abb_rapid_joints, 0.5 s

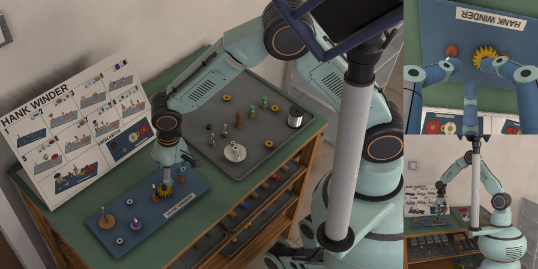R joints -47 31 101 -10 42 -17, 326 371 86, 0 0 -100, 33 95 0, 27, tips 0 -21 146, 19 11 146, -19 10 146. Torso joints 252. Base. Camera -310 821 1162, 49 -43 -76, -66 -75 0
MoveAbsJ [-46.9,31.2,100.9,-9.7,42.4,-17.3], vmax, fine, tool0;
g_MoveTo 26.8;
Set_thumb [0.0,-21.4,146.4];
Set_index [18.8,10.8,146.1];
Set_middle [-18.5,10.0,146.0];
Set_torso [252.3];
Set_base [0.0,0.0,0.0];

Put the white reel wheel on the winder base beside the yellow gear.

MoveAbsJ [-34.7,17.1,124.3,-9.4,32.1,-22.2], vmax, fine, tool0;
g_MoveTo 27.2;
Set_thumb [0.0,-22.1,146.5];
Set_index [18.1,10.8,146.8];
Set_middle [-19.2,10.7,146.0];
